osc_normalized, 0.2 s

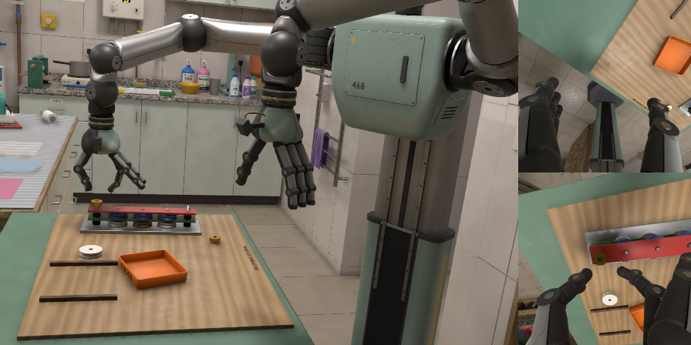R 560 -494 124, 0 0 -100, -80 60 0, 36, tips 0 -28 145, 23 102 130, 0 26 146, -23 103 129. L 542 63 262, 0 0 -100, 0 -100 0, 126, tips 0 76 145, 23 -74 147, 0 -74 147, -23 -74 147. Base. Camera 1247 709 527, -70 -67 -24, -71 70 9

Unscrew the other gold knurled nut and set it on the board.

[0.006, -0.024, -0.007, 0.001, 0.001, -0.644, 0.42, 0.000, 0.000, 0.000, 0.000, 0.000, 0.000, 0.000, 0.000, 0.000, 0.000, 0.000, 0.000, 0.000, 0.000, 0.000, 0.000, 0.000, 0.000, -1.00, 0.000, 0.000, 0.000, 0.000, 0.000, 0.000, 0.000, 0.000, 0.000, 0.000, 0.000, 0.000, 0.000, 0.000, 0.000]
